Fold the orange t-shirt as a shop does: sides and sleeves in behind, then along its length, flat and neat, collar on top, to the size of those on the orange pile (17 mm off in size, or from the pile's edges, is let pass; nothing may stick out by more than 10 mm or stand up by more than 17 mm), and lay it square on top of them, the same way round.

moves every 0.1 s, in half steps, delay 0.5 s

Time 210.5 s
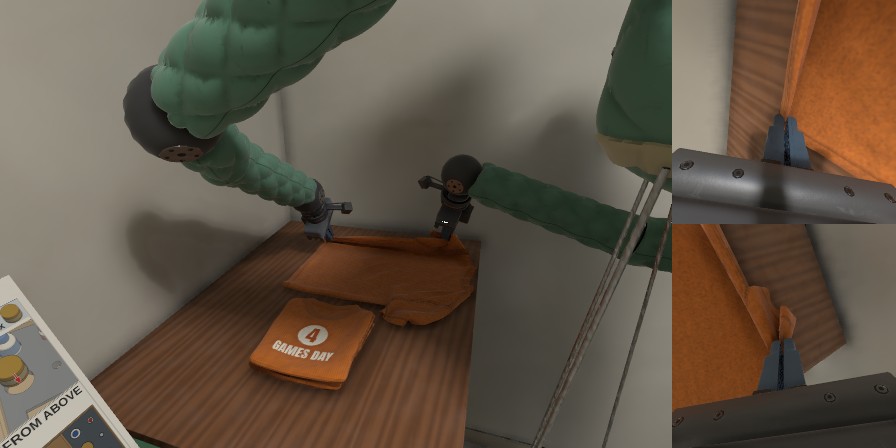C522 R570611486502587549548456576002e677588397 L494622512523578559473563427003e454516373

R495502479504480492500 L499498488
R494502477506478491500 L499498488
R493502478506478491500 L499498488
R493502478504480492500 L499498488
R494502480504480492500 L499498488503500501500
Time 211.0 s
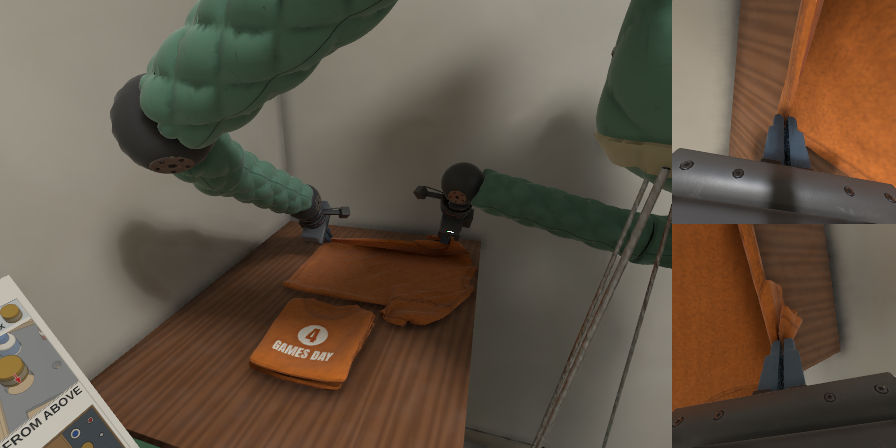C522 R568612480501584554528447580002e682586401 L493622510524574563474567431003e452518369

R494504477504478492500 L499498488
R495502479506478491500 L499498488
R494502480504482492500 L500498490
R495500486502488496500
hold
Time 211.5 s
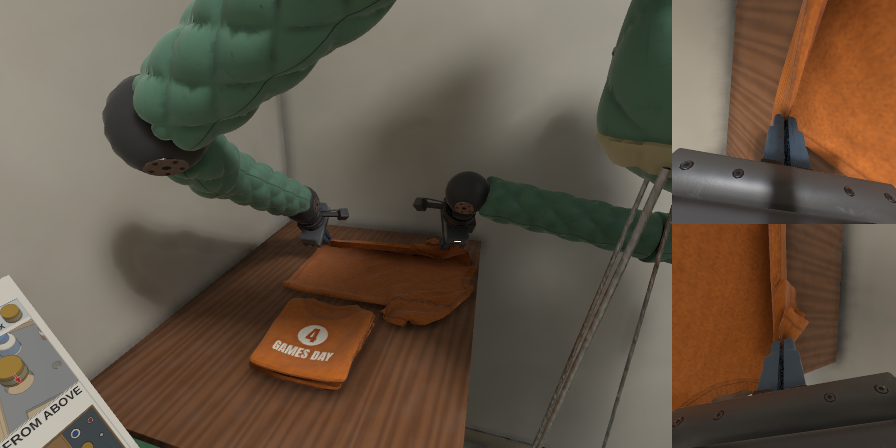C522 R566613476497581558510442581002e688584405 L492622508524574563475567431003e451518367

R502498499
L502496496
hold
hold
hold
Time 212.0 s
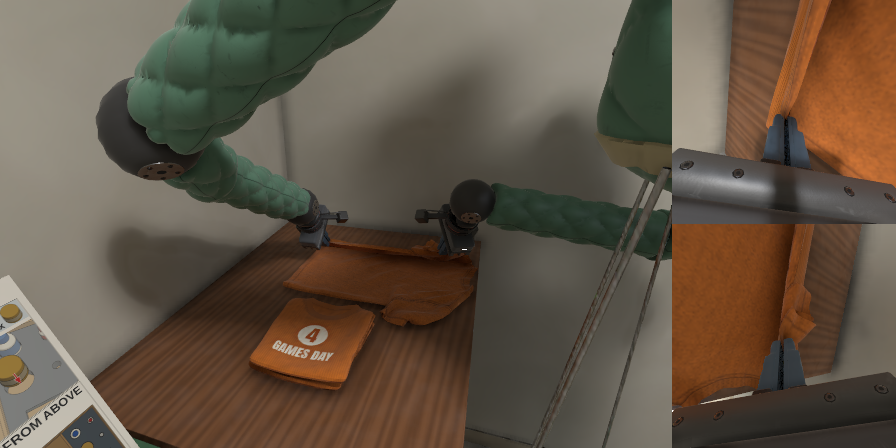C522 R564614470492579561490439579002e692582409 L492623506524573564474568431003e451519364

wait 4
R501498497502500499500
hold
hold
R502496499
R499498496500498500500 L504496495
R496500491497492499500 L502498492
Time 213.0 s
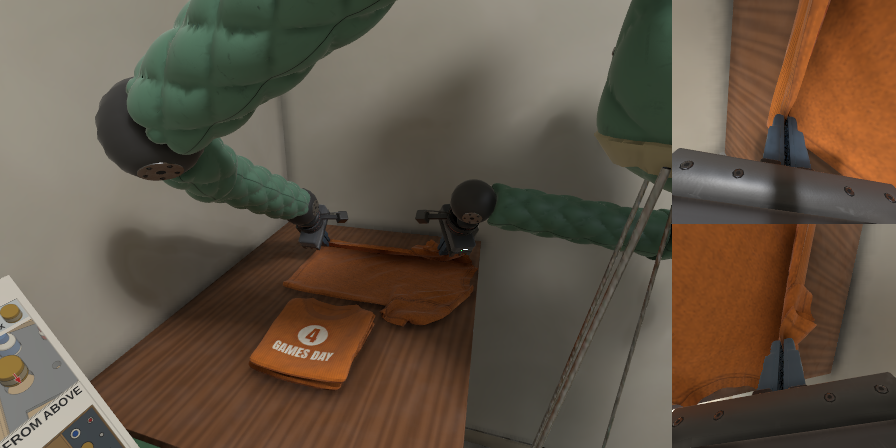C522 R565615470492579561490439579002e692582409 L492623506524573564474568431003e451519364

R495502486497488499500 L500498490
R497502485497488499500 L500498490
R496502483497488499500 L500498490
R494502485497486499500 L500498490
R495502486496486498500 L500498490498500501500
R495504486496488498500 L500498490e501490512
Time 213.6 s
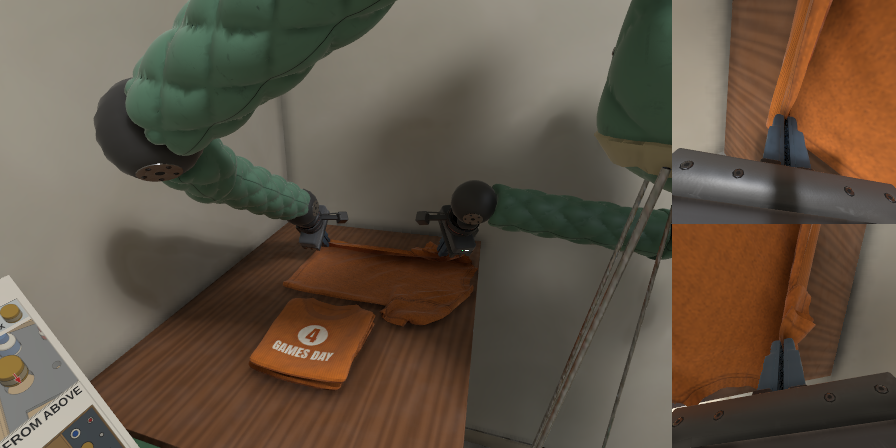C522 R564615470491579560488439578002e692582410 L492623505524573564474568431003e450519364

R494502485497488499500 L500498490e499488513
R494502485497486499500 L500498490e500496507
R495502486496486498500 L502500489e502498506
R495502486496488498500 L500498490497500499500e503498508
R495504486496488498500 L499498491496500501500
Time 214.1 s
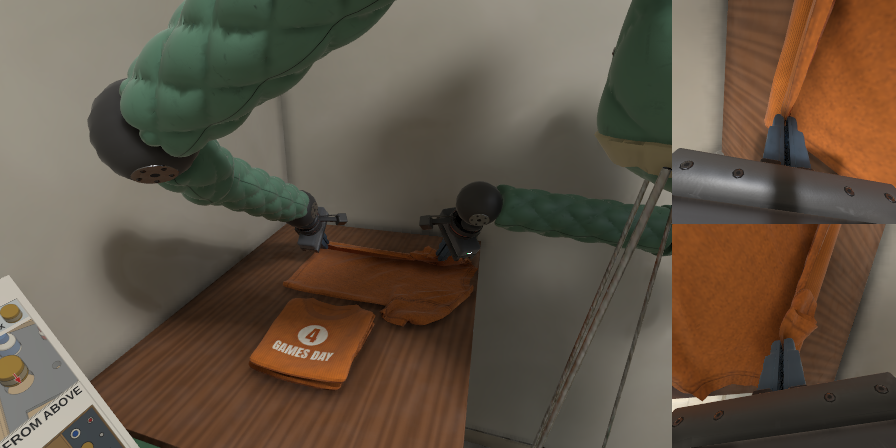C522 R563616466484581556478442578002e695580413 L491623503524574563474567431003e450519362

R495504489496488498500 L500498490497500502500
R495504489493488497500 L500498490497500502500
R495504486493488497500 L500498490
R495504486496488498500 L499498491497500502500
R495504486496488498500 L499500491
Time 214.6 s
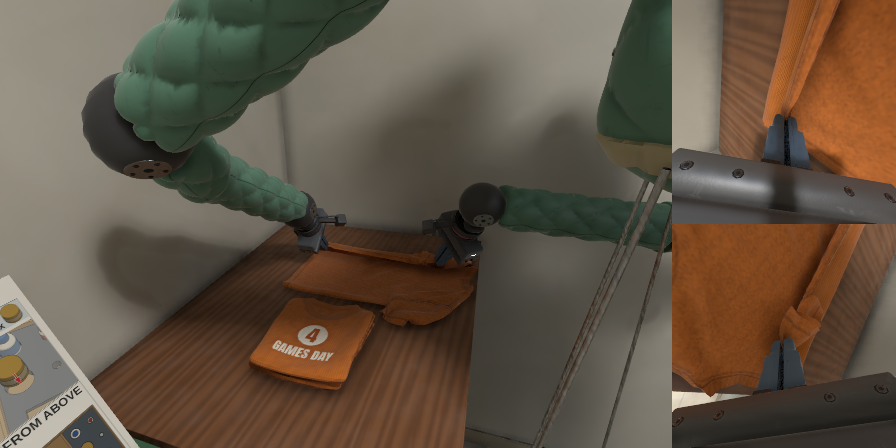C522 R561618462479583551467445577002e697579416 L491624501524575562474566430003e449518362

R497504488495488496500 L500498493497500502500
R497504488493488497500 L500498490496500501500
R496502491496490498500
R498500494 L501498494
hold
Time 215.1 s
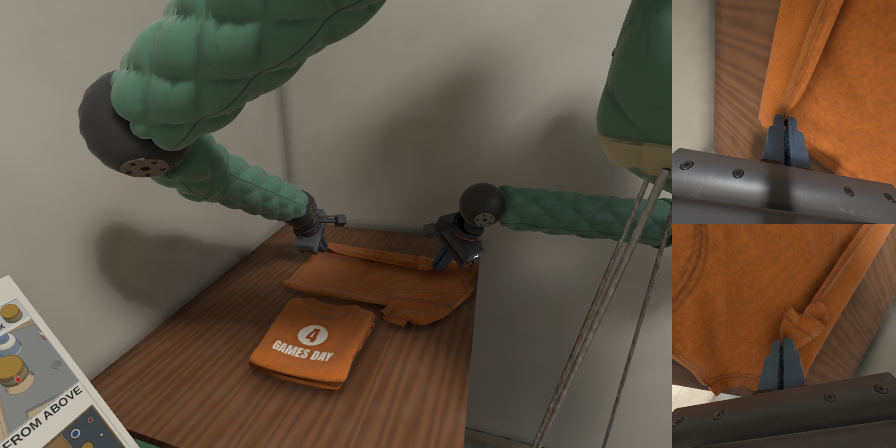C522 R559620459475586544457449575002e698578420 L490624499522577559473564428003e448517362

R501498497
hold
hold
R502496503500502500500
R506494508500504500500
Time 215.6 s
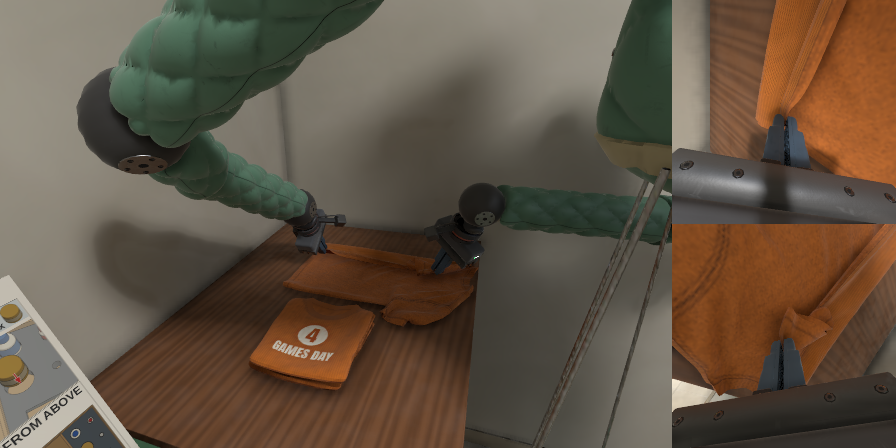C522 R558621458474588540450453573002e698577423 L490625498522579558473562426003e448516362

R507494510500506500500
R507494510500508500500
R505494511500506500500
R505494511500506500500
R508494512500506500500
R507494510500506500500
R507494510500506500500
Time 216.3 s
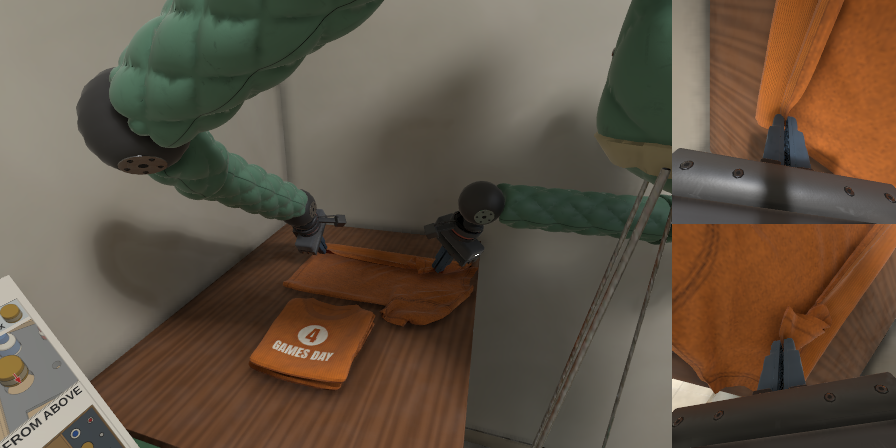C522 R559620460475588540453453575002e698577423 L490625498522579558473562426003e448516362

R507494510500506500500
R505494511500506500500
R505492511500508500500
R507492510500508500500
R507494510500506500500
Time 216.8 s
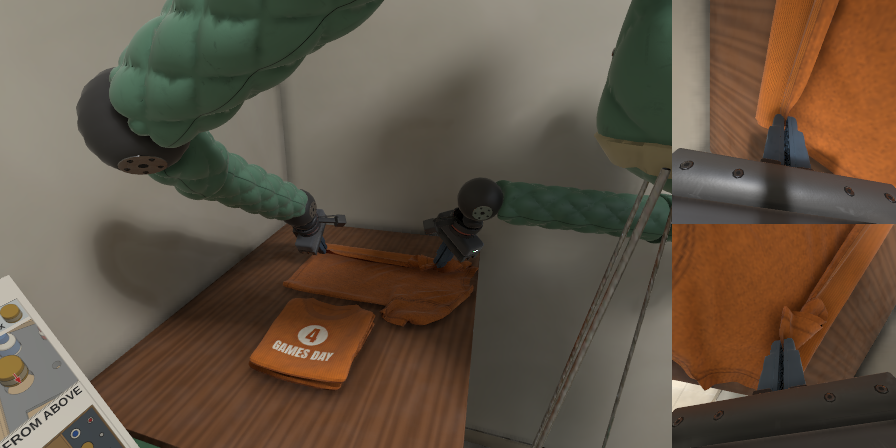C522 R561619463477588541457453577002e698577422 L490625498522579558473562426003e448516362

hold
hold
hold
hold
hold
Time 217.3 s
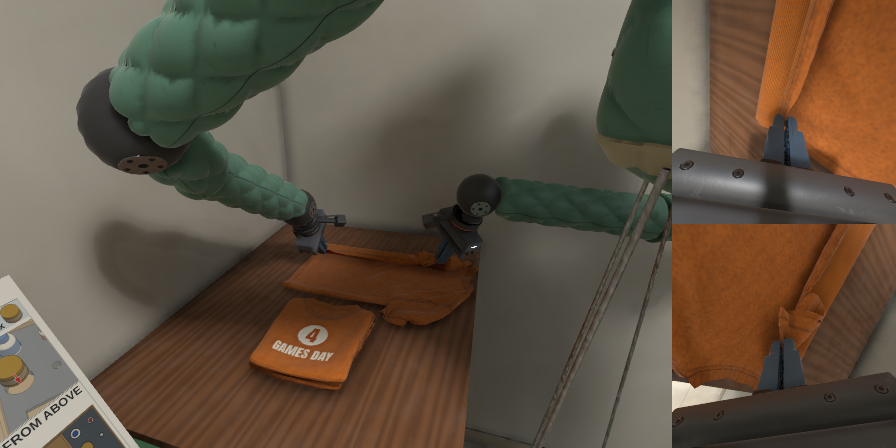C522 R562618466480588542462453580002e698577422 L490625498522579558473562426003e448516362

hold
R505488507496510501500
R507480514491520501500
R507476517489522502500
R508476519491522501500
R508476519489524502500
R507476517489524502500
R509476516490522500500
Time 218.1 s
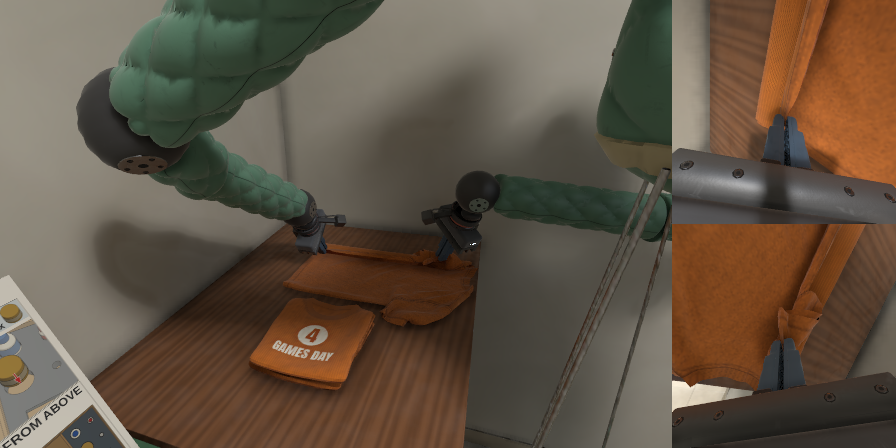C522 R563617468481589542466454582002e697577422 L490625498522579558473562426003e448516362

R509476516490522500500
R509478516489522502500
R508476519489524502500
R508476519489524502500
R508478519491522501500
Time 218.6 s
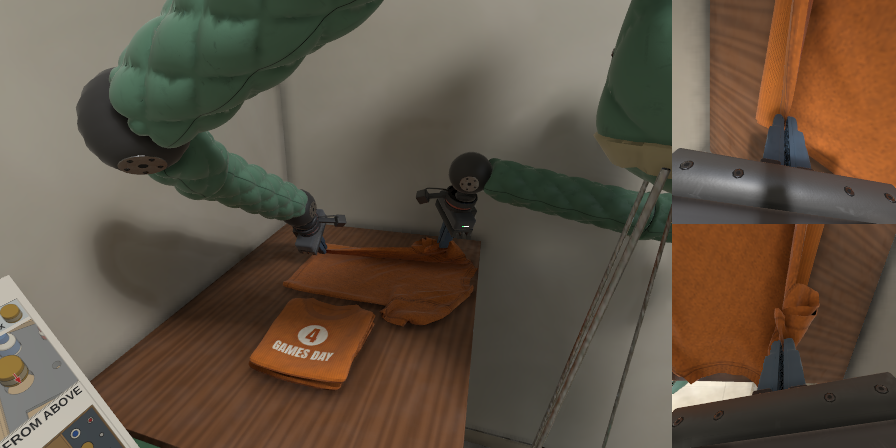C522 R565611474489593536488463592002e692580419 L490625498522579558473562426003e448516362

R511488519496522505500
R510498522498524508500
R510504522500524510500
R509504520501522512500e482508474
R511506519501522512500
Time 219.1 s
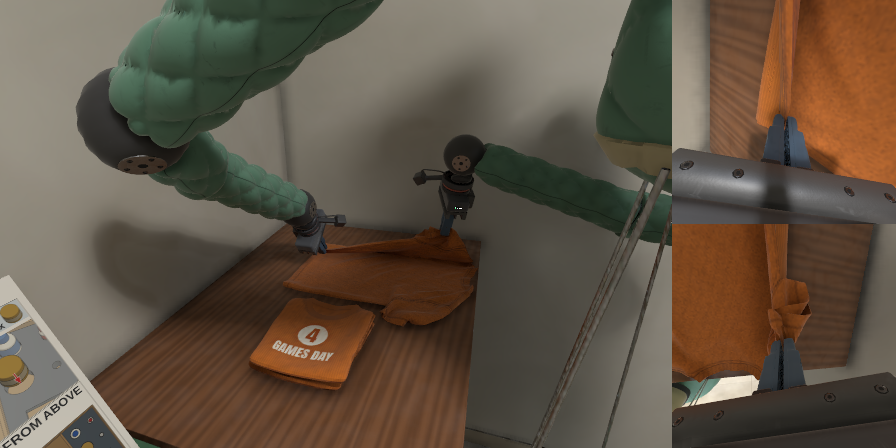C522 R567605479494596528509473596002e685583417 L490625498522579558473562426003e448516362

R512506521502524511500
R510506522502524511500
R509504523500522510500
R510504522500524510500
R510504522501524512500
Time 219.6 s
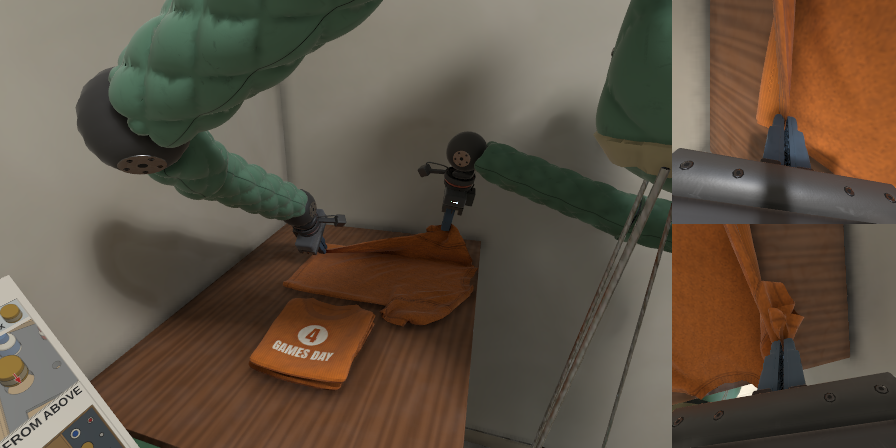C522 R570606485491596528531476592002e681585411 L490624498522579558473562426003e448516362

R512504521501522512500
R511504519501522509500
R510504522501524509500
R508504519501520509500
R503502505506508501500
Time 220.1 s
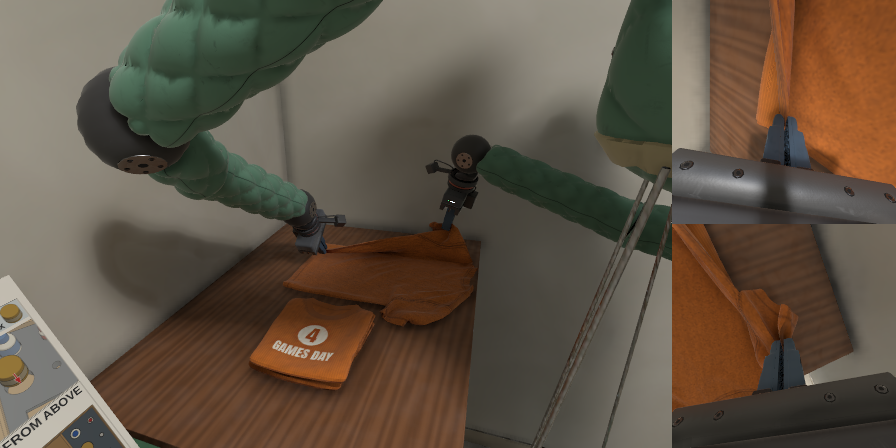C522 R572608492488595530553481583002e678587404 L490625498522579558473562426003e448516362

R498502487509494492500
R495500479508486487500
R495500479509484484500
R494502480509484484500
R494502480508486487500
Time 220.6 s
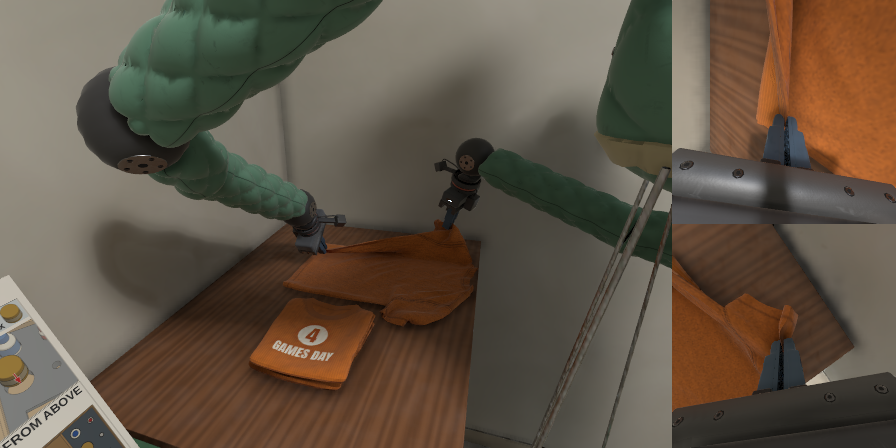C522 R574610498486593533569485571002e675588398 L490625498522579558473562426003e448516362

R495502479510484486500
R495502479510484486500
R494502477509484484500
R493502478509486484500
R494502480510486486500
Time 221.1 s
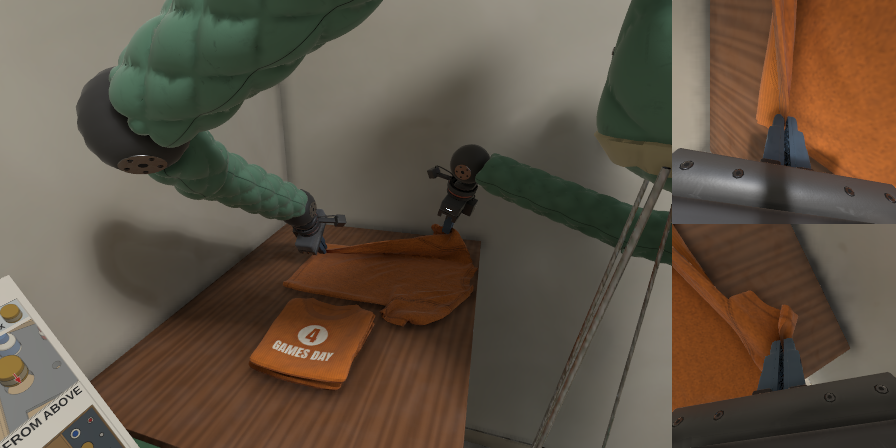C522 R573611493493591540557471577002e678587400 L490625498522579558473562426003e448516362

R494502480508484487500
R494502477507482488500
R493504476507480488500
R493504476506478491500
R493504476506476491500
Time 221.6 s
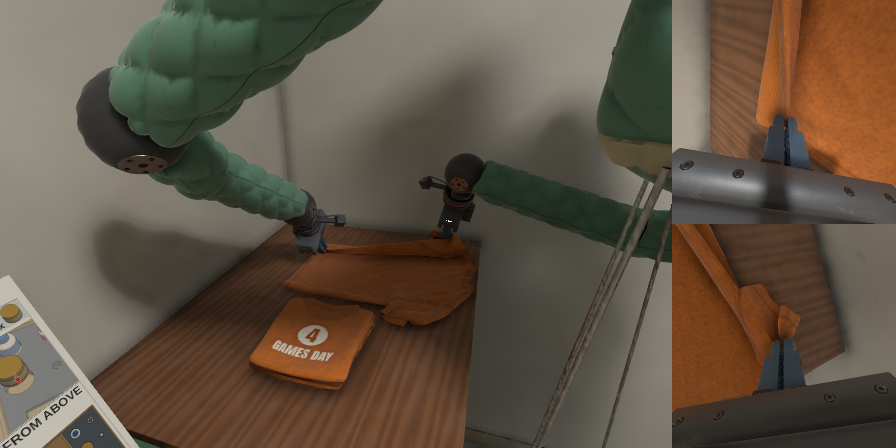C522 R571612488499588547541458581002e681586403 L490625498522579558473562426003e448516362

R492504474506476491500
R492504474506478491500
R493504476508480490500
R492504474508478490500
R492504474506478491500
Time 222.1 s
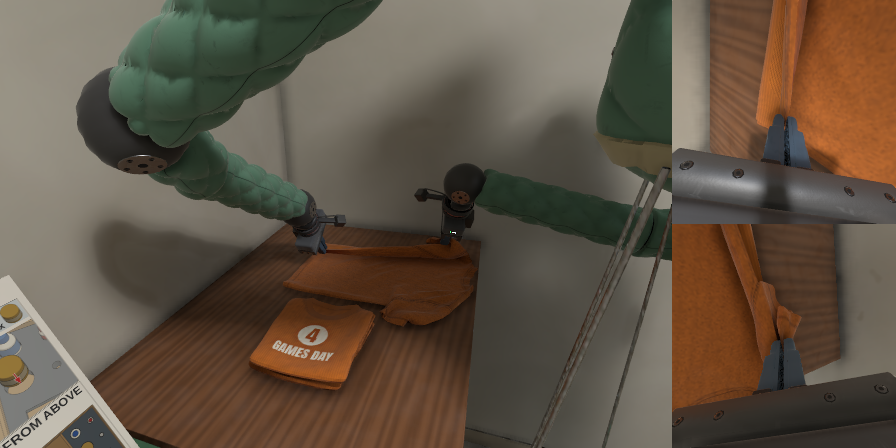C522 R569614482498585553521449583002e686584407 L490625498522579558473562426003e448516362

R493504476505478489500
R494504480501480494500
R493504483497482499500
R496504483497484499500
R496504483496484498500
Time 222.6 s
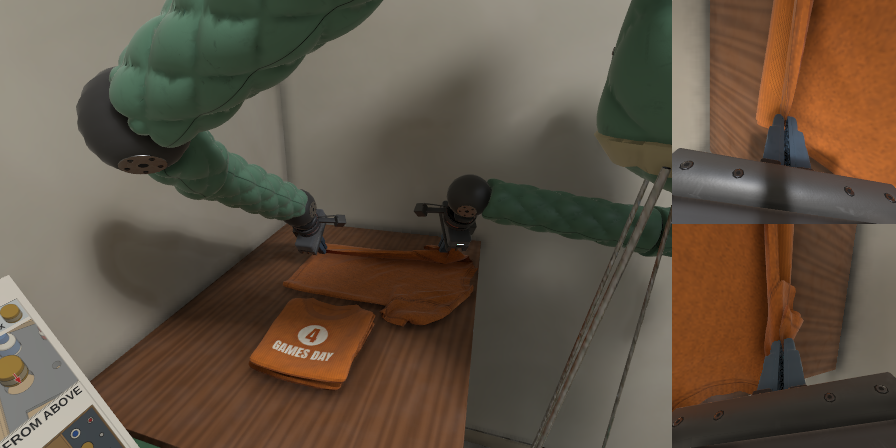C522 R566616475495582557498443582002e690582411 L490625498522579558473562426003e448516362

R493504483496484498500
R494504485497484499500
R494504485496484501500
R494504485496484501500
R493504483496484498500
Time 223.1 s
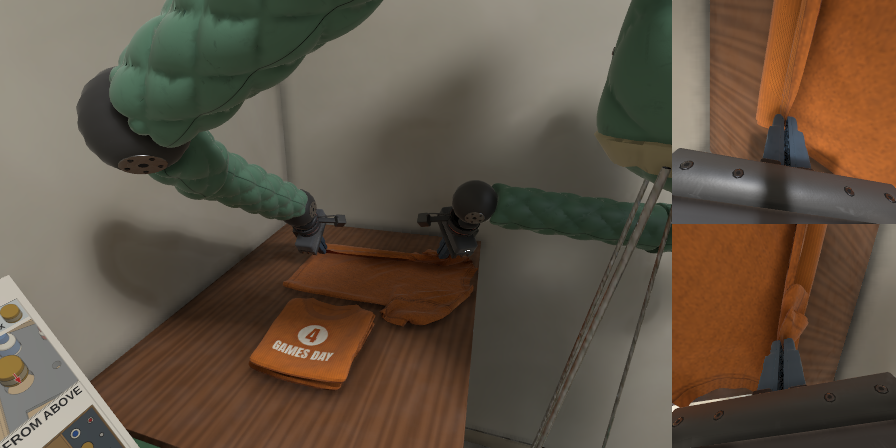C522 R564618470488582556482443580002e694580415 L490625498522579558473562426003e448516362

R494504485496486498500
R498500489497492499500
hold
hold
hold
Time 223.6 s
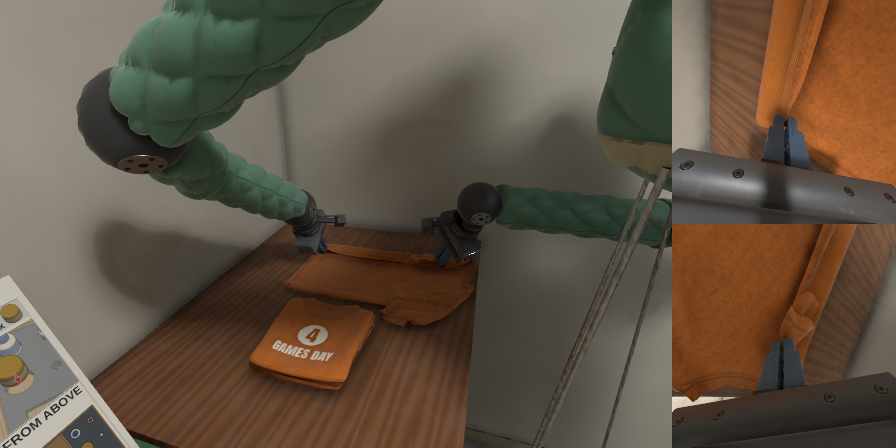C522 R562619467481584550470446578002e698578419 L490625498522579558473562426003e448516362

R498502494500496500500
R496506491500494500500 L501498497
R495508489499494498500
R495508489499494498500
R495506489497494499500 L502498496
R497506488497494499500
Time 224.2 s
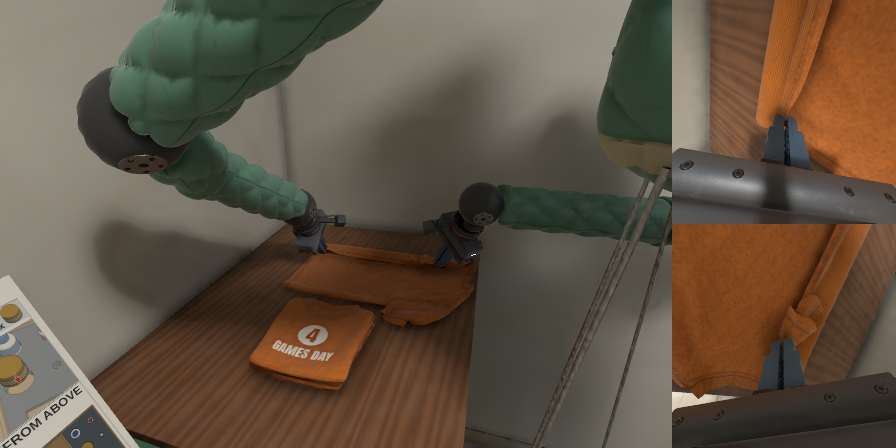C522 R562620465479585548465447578002e699577420 L490625498522579558473562426003e448516362

R497506488499494498500 L501498497
R495506489500494500510 L501498497499500503510
R497502492500496500507 L501498497499500503507
L502498496500500500500
hold
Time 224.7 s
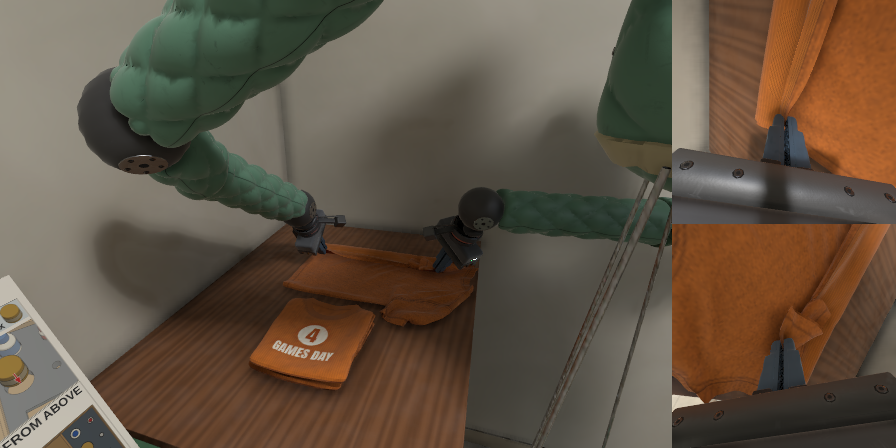C522 R560623463476586545460449576002e699577421 L490625498522579558473562426003e448516362

hold
L501496497
R500498500500500500509 L501496497500500500509
hold
R501498497
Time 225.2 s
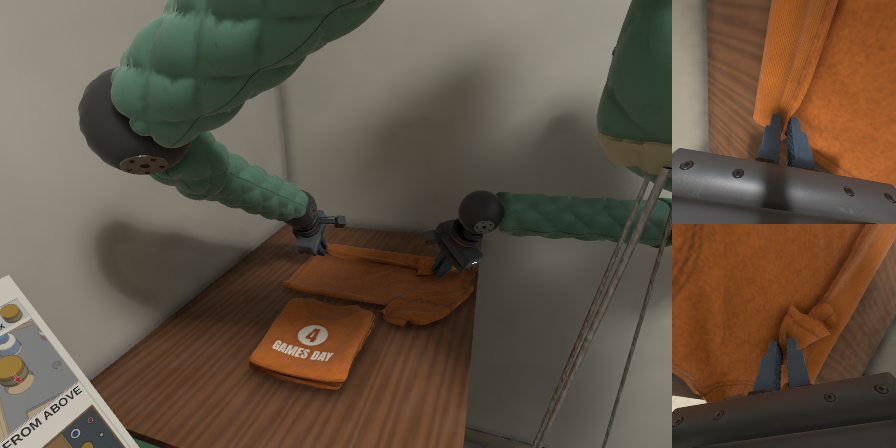C522 R560624461475586544457449575009e699577422 L490625498521579558472561426009e448516362

hold
L501496494
R503490491 L498490487
R505482482500500500504 L495482479500500500504
R504478478 L496478476
R504480478 L497478478
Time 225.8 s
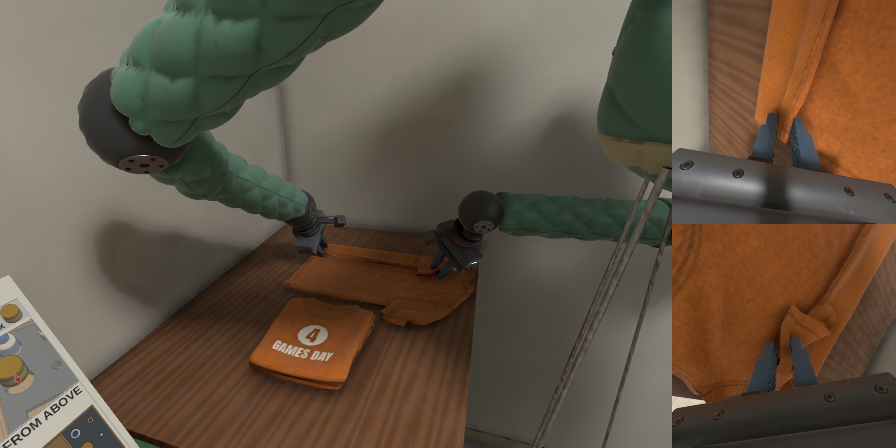C522 R560624461475586544457450575018e699576422 L489625498522579558472561426018e448516362

R504488485 L497486485
hold
hold
hold
hold
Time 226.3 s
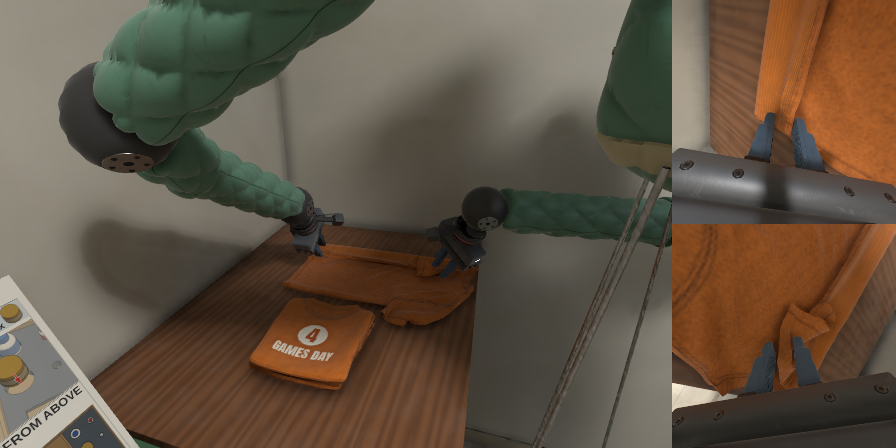C522 R560621458475586544457450575022e699576421 L488622494521579557472561426022e445515358

hold
hold
R502486496493506500503 L500482490492500503503
R502474496486512500507 L498470487485500506507
R501470494481514501500 L497466485483500507500
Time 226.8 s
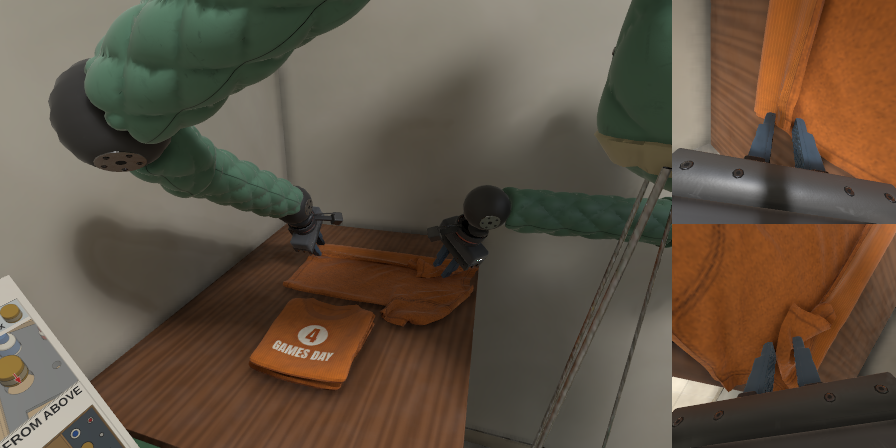C522 R561620457475586544457450575022e700576420 L488621493522579557472561426022e444514357

R502472496481516501504 L497468485481500508504
R504470495484516501500 L497466485481500508500
R502472496484514501500 L497464485481500508504
R502478503484516501500 L495462479483500507500
R503482508486518500503 L493454476484500509505
R502484511487518499500 L491454472484500509500e490458514
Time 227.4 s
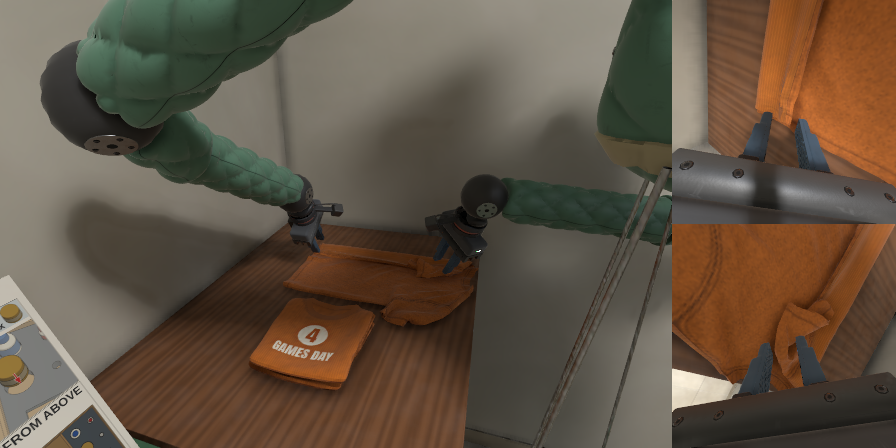C522 R561616456478590538463457582029e698578419 L487617491519584551470554421029e442509358

R501486512488518501500 L492456474486500507505e493460515
R502486513487518502500 L490456475487500509500
R503486512487518502503 L492456474485500510504
R502486511487518502500 L491454472484500509500
R503488512487518499500 L490454475486498507505
